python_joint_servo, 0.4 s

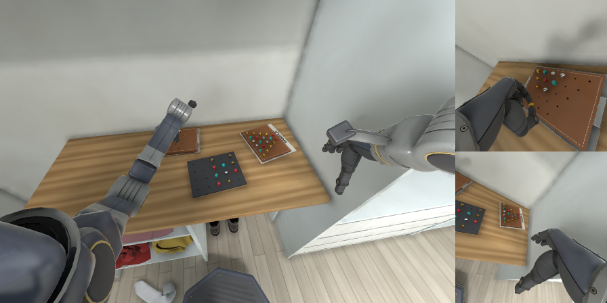R joints 58 94 -56 127 80 -100 64, 390 -181 297, 0 0 -100, 100 2 0, 96, tips 15 -12 123, 21 106 124, 4 106 125, -13 107 122, -28 104 102. L joints 29 51 -42 65 -4 -98 75, 600 371 70, 0 0 -100, -30 -95 0, 2, tips 18 -34 106, 18 -57 108, 7 -45 63, -10 -43 56, -22 -41 51. Torso joints 561. Base. Camera 111 15 619, 65 13 -75, 19 -98 0
right.servo_j([1.010, 1.644, -0.969, 2.224, 1.390, -1.753, 1.123])
right.gripper.move(0.096)
right.move_thumb(0.015, -0.012, 0.123)
right.move_index(0.021, 0.106, 0.124)
right.move_middle(0.004, 0.106, 0.125)
right.move_ring(-0.013, 0.107, 0.122)
right.move_little(-0.028, 0.104, 0.102)
left.servo_j([0.502, 0.896, -0.735, 1.143, -0.071, -1.713, 1.312])
left.gripper.move(0.002)
left.move_thumb(0.018, -0.034, 0.106)
left.move_index(0.018, -0.057, 0.108)
left.move_middle(0.007, -0.045, 0.063)
left.move_ring(-0.010, -0.043, 0.056)
left.move_little(-0.022, -0.041, 0.051)
torso.move(0.561)
base.move(0.000, 0.000, 0.000)

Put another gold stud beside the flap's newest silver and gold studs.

right.servo_j([1.010, 1.644, -0.968, 2.224, 1.391, -1.754, 1.123])
left.servo_j([0.463, 0.958, -0.705, 0.894, -0.084, -1.637, 1.457])
left.gripper.move(0.000)
left.move_thumb(0.020, -0.043, 0.102)
left.move_index(0.020, -0.046, 0.102)
left.move_ring(-0.011, -0.042, 0.056)
left.move_little(-0.021, -0.041, 0.051)
